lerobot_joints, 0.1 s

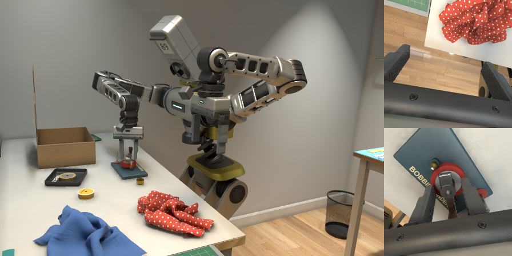R joints 104 19 -99 118 -80 79 -145, 312 -14 64, 0 0 -100, 89 -46 0, 40. L joints 25 126 -16 101 124 -96 0, 280 485 249, 0 0 -100, 0 -100 0, 110. Torso joints 320. Base. Camera 736 1173 477, -50 -84 -23, -86 50 5
{"right_j1.pos": 104.3, "right_j2.pos": 18.7, "right_j3.pos": -99.4, "right_j4.pos": 118.1, "right_j5.pos": -79.9, "right_j6.pos": 79.4, "right_j7.pos": -145.4, "right_grip.pos": 37, "left_j1.pos": 25.4, "left_j2.pos": 125.8, "left_j3.pos": -16.0, "left_j4.pos": 100.8, "left_j5.pos": 124.1, "left_j6.pos": -96.2, "left_j7.pos": -0.3, "left_grip.pos": 100, "t1.pos": 320.0, "forward.pos": 0.0, "left.pos": 0.0, "turn_left.pos": 0.0}

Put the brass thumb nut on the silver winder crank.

{"right_j1.pos": 106.6, "right_j2.pos": 18.4, "right_j3.pos": -96.4, "right_j4.pos": 117.0, "right_j5.pos": -76.2, "right_j6.pos": 81.9, "right_j7.pos": -146.0, "right_grip.pos": 37, "left_j1.pos": 25.4, "left_j2.pos": 125.7, "left_j3.pos": -16.0, "left_j4.pos": 100.8, "left_j5.pos": 124.1, "left_j6.pos": -96.2, "left_j7.pos": -0.3, "left_grip.pos": 100, "t1.pos": 320.1, "forward.pos": -0.1, "left.pos": -0.1, "turn_left.pos": 0.0}
